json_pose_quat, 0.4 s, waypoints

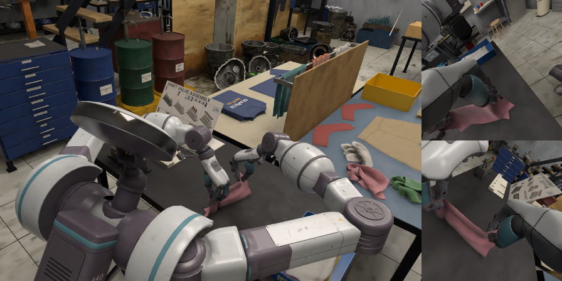R 718 -92 100, 1 0 -100, 18 98 0, 10, tips 21 54 151, 31 69 155, 6 99 154. L 543 -55 97, -1 0 -100, 17 98 -1, 0, tips 21 -45 155, 30 -62 155, 6 -60 154. Base. Camera -274 -463 941, 74 40 -53, 50 -86 5
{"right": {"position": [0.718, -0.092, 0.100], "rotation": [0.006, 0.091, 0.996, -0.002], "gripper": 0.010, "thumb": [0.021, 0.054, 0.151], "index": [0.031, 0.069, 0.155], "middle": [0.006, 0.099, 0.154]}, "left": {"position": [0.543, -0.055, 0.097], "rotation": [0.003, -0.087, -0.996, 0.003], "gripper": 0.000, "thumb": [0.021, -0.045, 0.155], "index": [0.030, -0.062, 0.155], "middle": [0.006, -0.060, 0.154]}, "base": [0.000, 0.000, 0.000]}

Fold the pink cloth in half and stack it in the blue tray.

{"right": {"position": [0.717, -0.097, 0.115], "gripper": 0.000, "thumb": [0.025, 0.065, 0.146], "index": [0.030, 0.062, 0.152]}, "left": {"position": [0.543, -0.060, 0.112], "thumb": [0.023, -0.063, 0.149], "index": [0.029, -0.053, 0.151], "middle": [0.007, -0.055, 0.152]}}
